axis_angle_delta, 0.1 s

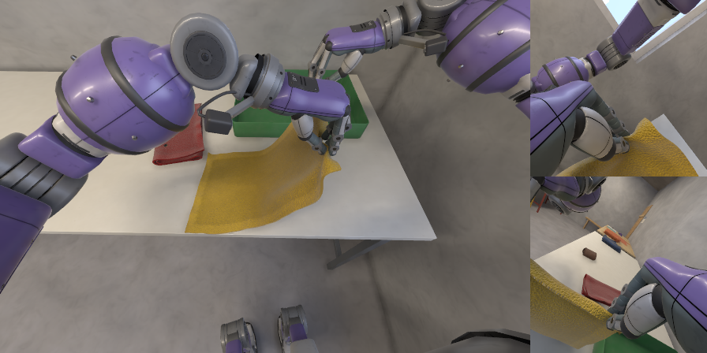R 542 -219 247, 11 37 -92, 26 89 38, 0, tips 16 37 125, 22 52 126, 9 52 126, -13 47 121. L 355 -165 249, -8 -38 -92, 20 90 -39, 0, tips 15 -39 125, 22 -52 126, 4 -50 126, -13 -48 122. Base. Head -12 56. Camera 161 -15 486, 55 -12 -83, -21 -98 0

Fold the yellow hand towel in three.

right position: 0.9 1.9 3.2; rotation: 0.97 -0.21 0.14 3.5; thumb: 0.4 4.1 -2.4; index: -0.4 -2.7 -1.4; middle: -0.3 -1.3 -0.7; ring: 0.0 0.0 0.0
left position: 0.8 1.6 3.1; rotation: -0.97 0.21 0.14 3.5; thumb: 0.6 -4.2 -2.4; index: -0.3 2.5 -1.4; middle: 0.2 1.3 -0.7; ring: 0.0 0.0 0.0
